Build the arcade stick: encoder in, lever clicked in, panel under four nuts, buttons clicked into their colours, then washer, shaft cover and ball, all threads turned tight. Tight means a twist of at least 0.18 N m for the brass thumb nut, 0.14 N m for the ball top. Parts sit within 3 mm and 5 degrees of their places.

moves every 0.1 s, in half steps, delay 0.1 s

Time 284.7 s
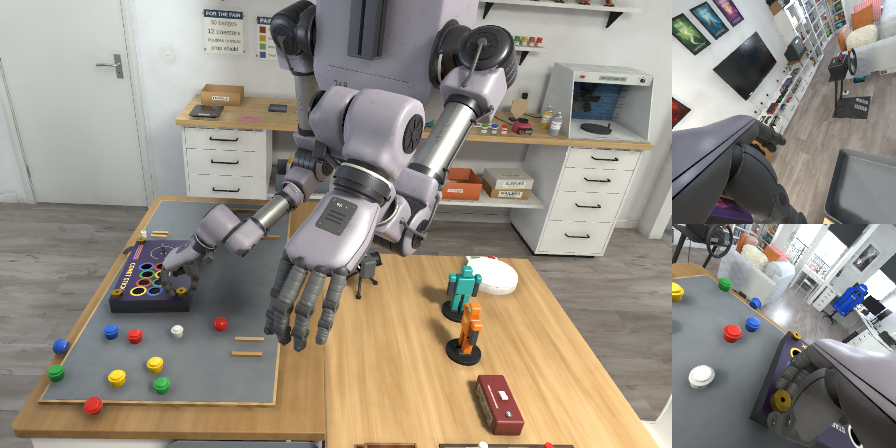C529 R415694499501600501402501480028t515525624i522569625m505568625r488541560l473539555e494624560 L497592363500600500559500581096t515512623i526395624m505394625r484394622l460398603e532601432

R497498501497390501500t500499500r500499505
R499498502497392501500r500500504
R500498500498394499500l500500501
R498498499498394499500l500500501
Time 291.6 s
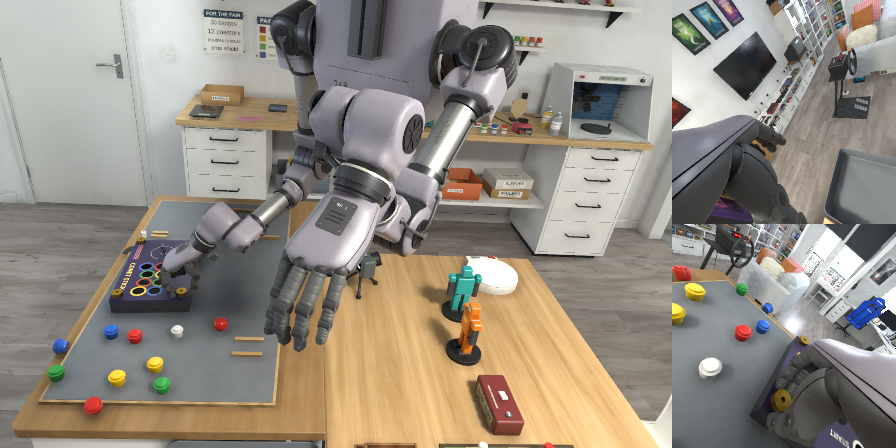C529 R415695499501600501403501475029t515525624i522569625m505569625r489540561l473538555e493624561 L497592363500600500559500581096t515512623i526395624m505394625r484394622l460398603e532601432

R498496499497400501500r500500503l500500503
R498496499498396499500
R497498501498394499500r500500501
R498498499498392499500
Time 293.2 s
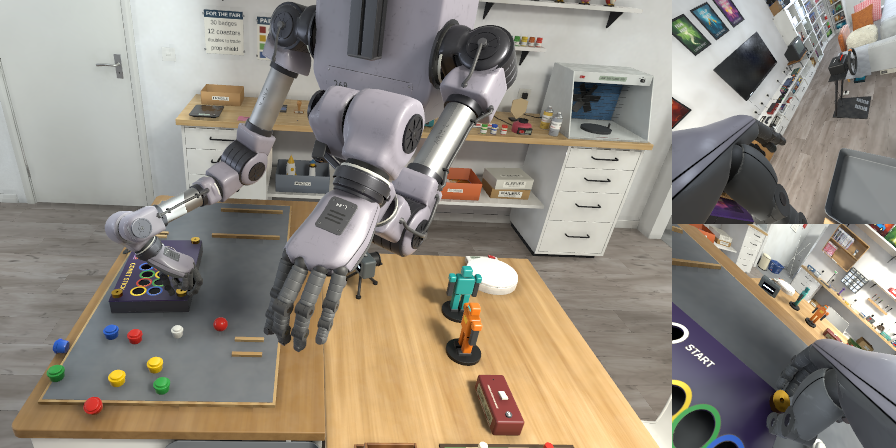C529 R415694499501600499597500526030t515525624i522569625m505569625r489540566l473538559e451620535 L497591362500600500559500581096t515512623i526395624m505394625r484394622l460398603e532601432

hold
Rt500501500i500499500m500499500
Rt500504500i500496500m500496500
Rt500505500i500495500m500495500
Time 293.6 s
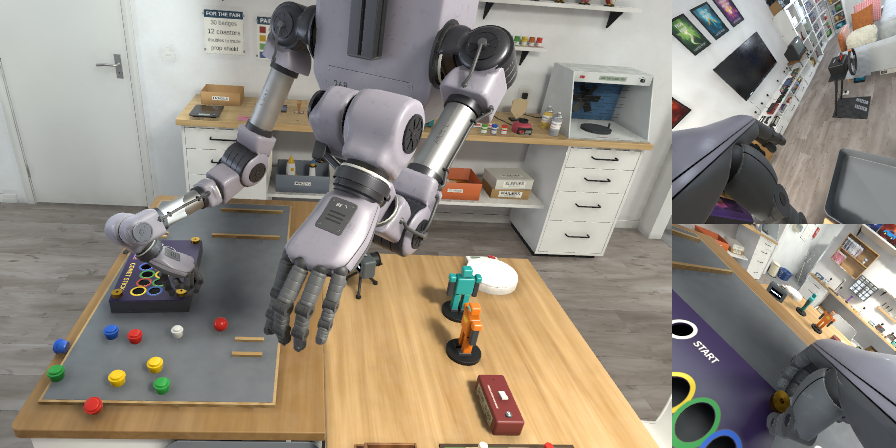C529 R415694499500600500596500527029t515525624i522569625m505569625r489540566l473538559e451620534 L497592363500600500559500581096t515512623i526395624m505394625r484394622l460398603e532601432

R500500500500502500500t500505500i500495500m500495500
Rt501508498i500497499m500497499
R500500500500502500500t502523492i499490497m500491496r500500498l500500498
Rt503532486i499485494m500486493r500500497
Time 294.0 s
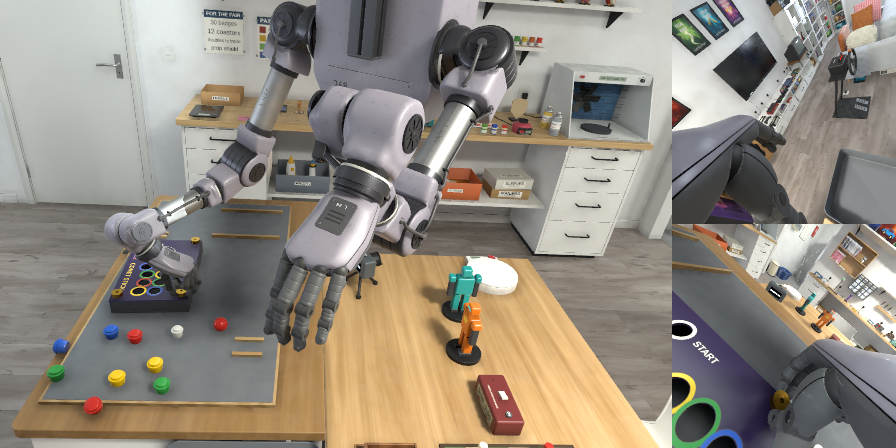C529 R414694499500600500597500526020t515529625i522564625m505564625r489540566l473538559e451620534 L497592363500600500559500581096t515512623i526395624m505394625r484394622l460398603e532601432

R502500501r500500497l500500497
R502500501500502500500t504531486i499483494m500485493r500500497
R502500501500534500500t505530488r500500497l500500498
R503500503500578500500t506528488i499485495m500487494r500500497l500500498
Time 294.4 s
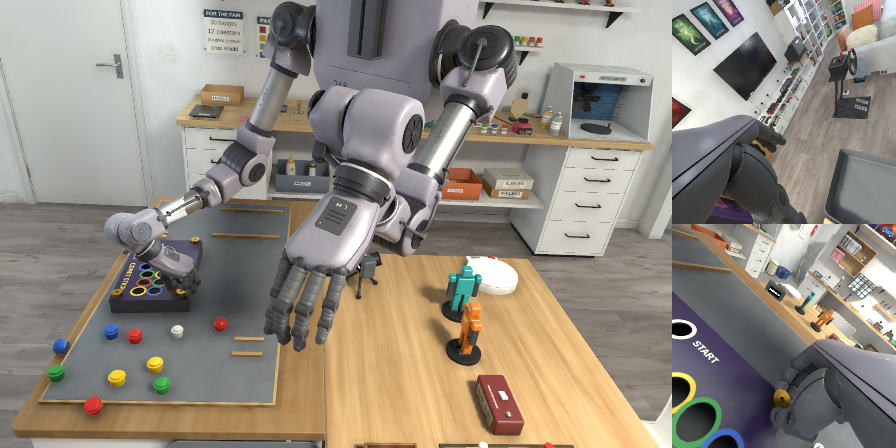C529 R414694499500600500598500522016t513532623i522563625m505562624r489540562l473538556e450620537 L497591363500600500559500581096t515512623i526395624m505394625r484394622l460398603e532601432

R501500503500602500500t506526490i499487496m500489496r500501497l500500498
R501500503500610500500t505522492i499489497m500491497r500501497l500501498
R503500503498608499500t505518494i499491497m500493497l500501498
R503500503498610499500t504515496i499492498m500494498r500501498l500501498
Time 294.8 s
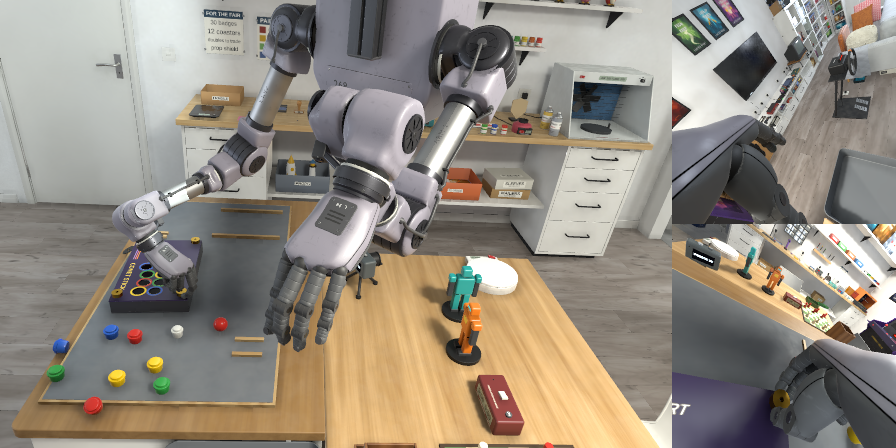C529 R414694499499600501591501459016t514531624i522564625m505562624r488541558l473538554e449620553 L497591363500600500559500581096t515512623i526395624m505394625r484394622l460398603e532601432

R504500501498612499500t504513496i499493498m500495498l500501498
R504500501497610501500t503512497m500496498r500501499
R504500501497612501500r500501499l500501499
R504502501497608501500t503514496i499492498m500495498
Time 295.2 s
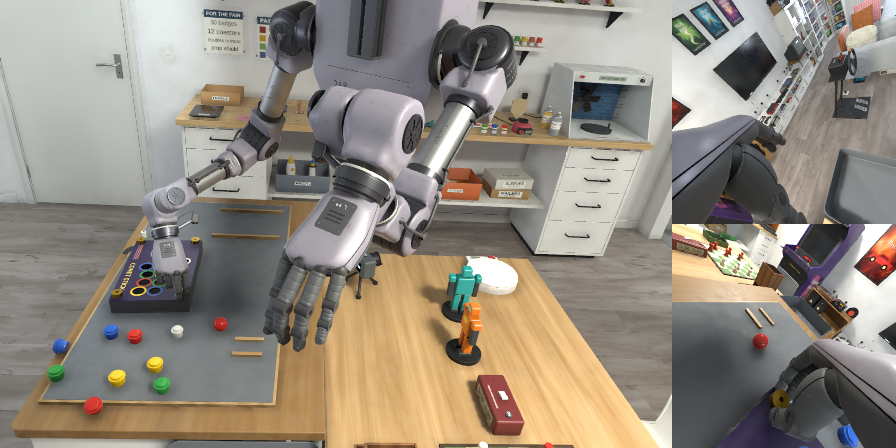C529 R414694500500600501532501405017t515531624i522564625m505562625r488542556l472539551e458617574 L497592363500600500559500581096t515512623i526395624m505394625r484394622l460398603e532601432

R504500499499608502500t504517495i499491498m500494498
R503500499499606502500i499490497
R503500499499606502500
R503500497499604502500t503515495
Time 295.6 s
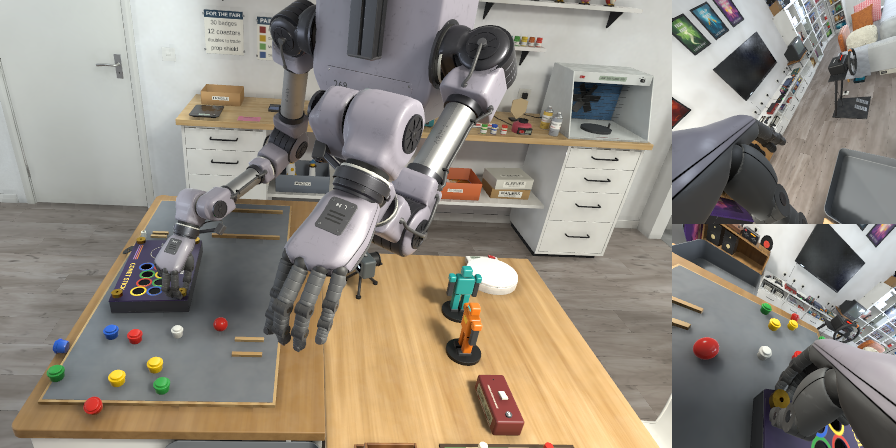C529 R415694500501600501454501411017t515531624i522564625m505562625r488543556l472540551e478620576 L497592363500600500559500581096t515512623i526395624m505394625r484394622l460398603e532601432

R503500497501608503500t502513496i499491497m500495498
R501500496501608503500
R501500496501610503500
R501500496501610503500t503515495
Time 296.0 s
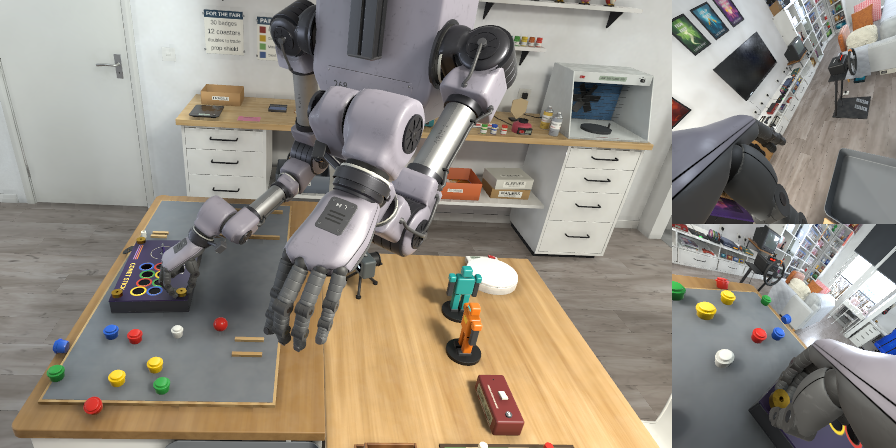C529 R415694500501600500405501470017t515531624i522564625m505562625r488543555l472540551e493623563 L497592363500600500559500581096t515512623i526395624m505394625r484394622l460398603e532601432

R499500496502608501500t503516495i499490497m500494498
R499500497502610501500t504517494m500493497
R499498497502612501500t504518494i499489497
R499498497502610501500
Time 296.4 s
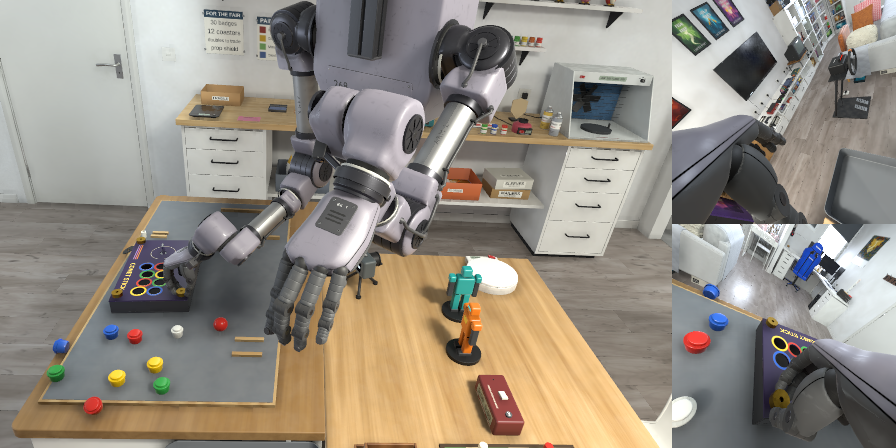C529 R415695499500600499418501558017t515531624i522564625m505562624r488543555l472540551e489626540 L497592363500600500559500581096t515512623i526395624m505394625r484394622l460398603e532601432

R496500499503610499500t503519493
R496498499503612499500
R496498499503584499500
R497498501503544499500
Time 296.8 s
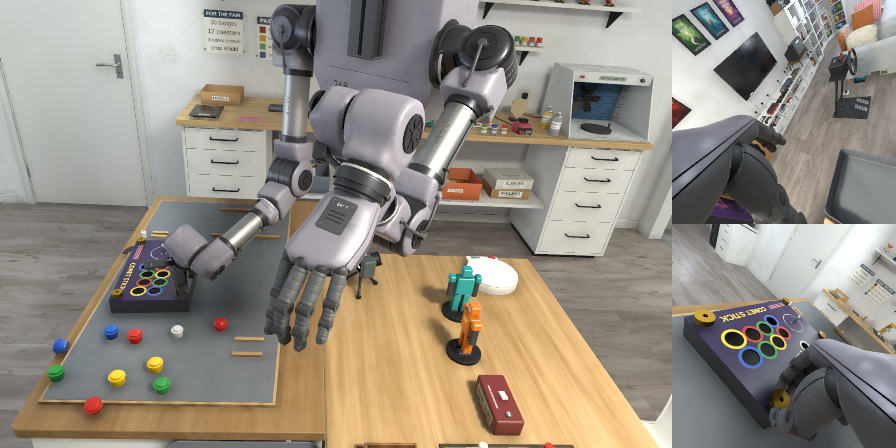C529 R415695499500600499484501599017t515531624i522564625m505562624r488543555l472540551e475624527 L497592363500600500559500581096t515512623i526395624m505394625r484394622l460398603e532601432

R497498501i499488496m500493497
hold
hold
Rt502510498i500494499m500497499
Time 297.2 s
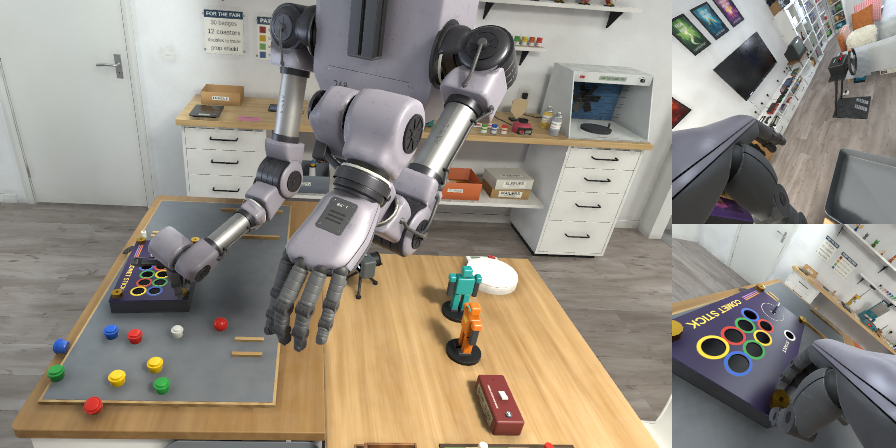C529 R415695499500600500495500600017t515531624i522564625m505561624r488543555l472540551e474624526 L497592363500600500559500581096t515512623i526395624m505394625r484394622l460398603e532601432

R497498501500490500500t500501500i500501500m500501500
R498498499500452500500t500499500
R498500499500412500500i500501500m500501500
R502500501500392500500i500501500
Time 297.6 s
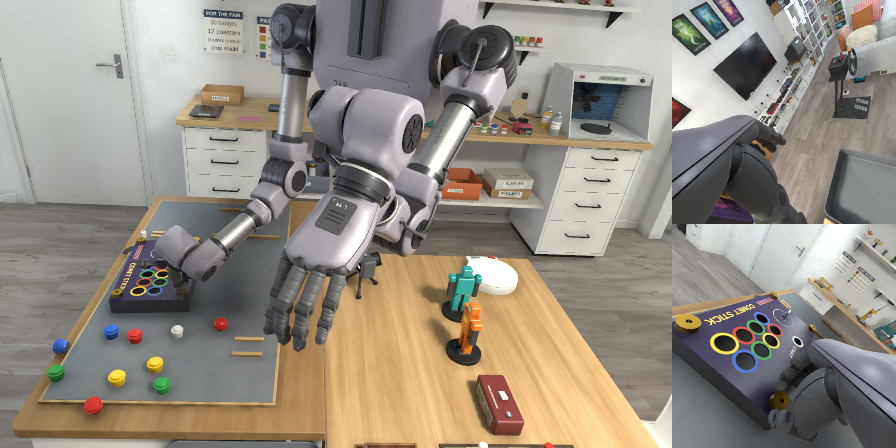C529 R414694499501600500472500596020t515529624i522565625m505563625r488543555l472540551e476625528 L497591363500600500559500581096t515512623i526395624m505394625r484394622l460398603e532601432

R502500501499388502500t500499500i500501500m500501500
R503500499497390501500t500497500i500503500m500504500
R502500501497388501500t500497499
R499500502499388502500i500502500m500502500
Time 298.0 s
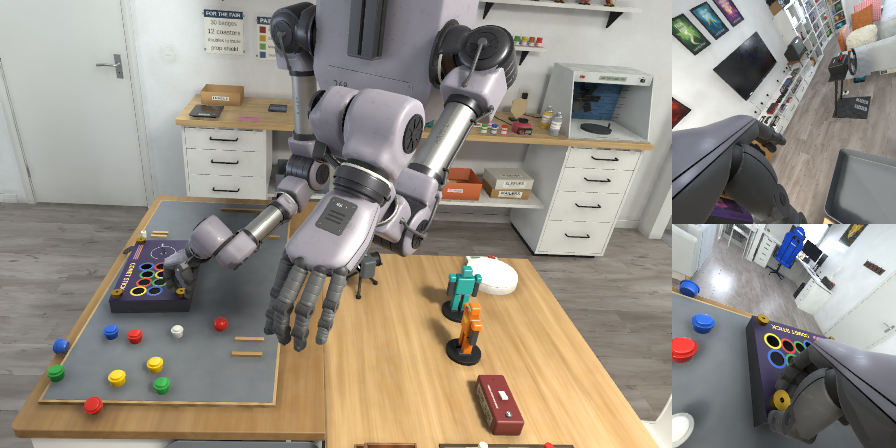C529 R415694499501600500410501544025t515527624i522567625m505566625r488543555l472540551e491626543 L497592363500600500559500581096t515512623i526395624m505394625r484394622l460398603e532601432

R502500501497388501500t500499500i500501500m500501500r500498504l500498504
R502500501498392499500i500501500m500501500r500499505l501498505
R499500502498394499500m500502500r500500506l501498505
R497500501496398499500r500499506l500499504
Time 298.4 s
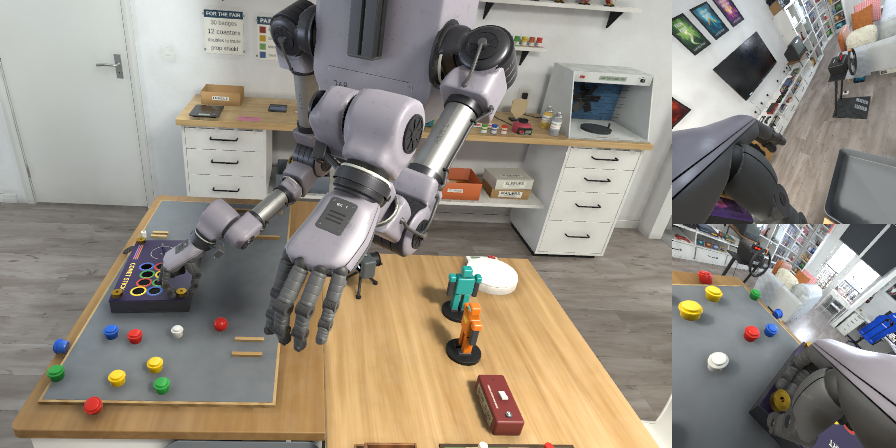C529 R415694499500600501407501464029t515525624i522569625m505568625r488541560l473538555e493624561 L497592363500600500559500581096t515512623i526395624m505394625r484394622l460398603e532601432

R500500500496396499500l500500503
R500498500498398499500t500499500r500499503l500500502
R500498500498394499500
R498498499499394497500l500500501
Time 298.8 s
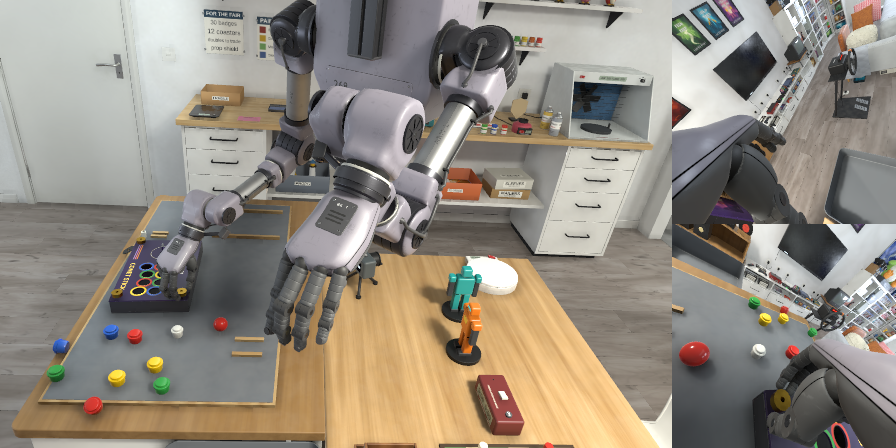C529 R415695500499600501467500406030t515524624i522569625m505569625r489540565l473537559e475620577 L497592363500600500559500581096t515512623i526395624m505394625r484394622l460398603e532601432

R500498500499390496500r500500501
R501498498499388496500
R501498498499390496500
R499498497499386496500
